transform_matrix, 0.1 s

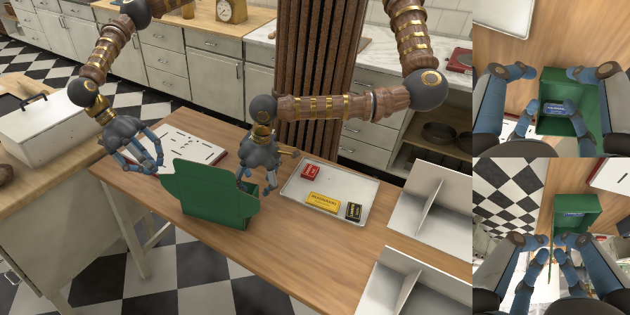R 777 -279 216, -3 62 -79, -74 52 44, 20, tips 0 -20 179, 20 0 179, 0 19 179, -20 0 179. L 622 3 112, 2 -6 -100, 55 83 -4, 79, tips 0 50 179, 48 0 178, 0 -49 178, -48 0 178. Base. Camera 1333 276 863, -69 -33 -65, -41 91 -3
right matrix: -0.674 -0.738 -0.035 0.777 -0.597 0.515 0.615 -0.279 -0.436 0.435 -0.788 0.216; gripper: 0.020; thumb: 0.000 -0.020 0.179; index: 0.020 0.000 0.179; middle: 0.000 0.019 0.179; ring: -0.020 0.000 0.179
left matrix: -0.834 0.551 0.016 0.622 0.550 0.834 -0.056 0.003 -0.044 -0.037 -0.998 0.112; gripper: 0.079; thumb: 0.000 0.050 0.179; index: 0.048 0.000 0.178; middle: 0.000 -0.049 0.178; ring: -0.048 0.000 0.178
base: 0.000 0.000 0.000

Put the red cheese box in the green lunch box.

right matrix: -0.673 -0.739 -0.035 0.777 -0.597 0.516 0.615 -0.279 -0.436 0.434 -0.788 0.216
left matrix: -0.884 0.468 0.007 0.583 0.467 0.883 -0.042 0.035 -0.026 -0.034 -0.999 0.109; gripper: 0.081; index: 0.050 0.000 0.179; middle: 0.000 -0.050 0.179; ring: -0.050 0.000 0.179
